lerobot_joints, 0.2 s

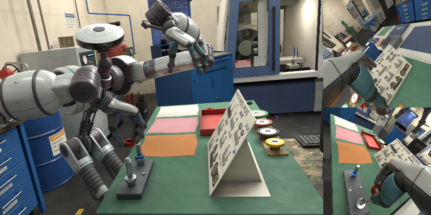R joints -15 99 55 117 124 -65 -42, 575 -342 202, 1 1 -100, 32 95 1, 31, tips 22 31 153, 30 82 154, 5 83 154. L joints 128 21 -59 109 67 -115 75, 656 -50 395, 0 0 -100, -100 0 0, 119, tips 21 14 152, 30 -130 154, 6 -130 154. Torso joints 382. Base. Camera 1184 -946 546, -57 77 -28, 82 57 -11
{"right_j1.pos": -15.3, "right_j2.pos": 99.4, "right_j3.pos": 55.1, "right_j4.pos": 116.6, "right_j5.pos": 123.5, "right_j6.pos": -65.0, "right_j7.pos": -41.9, "right_grip.pos": 26, "right_thumb_x.pos": 21.6, "right_thumb_y.pos": 31.2, "right_thumb_z.pos": 153.5, "right_index_x.pos": 29.8, "right_index_y.pos": 82.3, "right_index_z.pos": 154.4, "right_middle_x.pos": 5.3, "right_middle_y.pos": 83.3, "right_middle_z.pos": 154.1, "left_j1.pos": 127.7, "left_j2.pos": 21.1, "left_j3.pos": -59.2, "left_j4.pos": 108.8, "left_j5.pos": 66.9, "left_j6.pos": -114.9, "left_j7.pos": 74.8, "left_grip.pos": 100, "left_thumb_x.pos": 21.5, "left_thumb_y.pos": 13.6, "left_thumb_z.pos": 151.9, "left_index_x.pos": 29.9, "left_index_y.pos": -129.6, "left_index_z.pos": 153.6, "left_middle_x.pos": 5.8, "left_middle_y.pos": -130.2, "left_middle_z.pos": 154.5, "t1.pos": 382.3, "forward.pos": 0.0, "left.pos": 0.0, "turn_left.pos": 0.0}

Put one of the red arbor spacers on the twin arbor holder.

{"right_j1.pos": -14.5, "right_j2.pos": 98.0, "right_j3.pos": 55.0, "right_j4.pos": 116.4, "right_j5.pos": 123.4, "right_j6.pos": -66.8, "right_j7.pos": -42.5, "right_grip.pos": 14, "right_thumb_x.pos": 22.7, "right_thumb_y.pos": 43.7, "right_thumb_z.pos": 150.3, "right_index_x.pos": 30.0, "right_index_y.pos": 74.8, "right_index_z.pos": 152.6, "right_middle_x.pos": 5.7, "right_middle_y.pos": 78.7, "right_middle_z.pos": 152.5, "left_j1.pos": 127.7, "left_j2.pos": 21.1, "left_j3.pos": -59.2, "left_j4.pos": 108.8, "left_j5.pos": 66.9, "left_j6.pos": -114.9, "left_j7.pos": 74.7, "left_grip.pos": 100, "left_thumb_x.pos": 21.5, "left_thumb_y.pos": 13.6, "left_thumb_z.pos": 151.9, "left_index_x.pos": 29.9, "left_index_y.pos": -129.6, "left_index_z.pos": 153.6, "left_middle_x.pos": 5.8, "left_middle_y.pos": -130.2, "left_middle_z.pos": 154.5, "t1.pos": 382.3, "forward.pos": -0.1, "left.pos": 0.0, "turn_left.pos": 0.0}
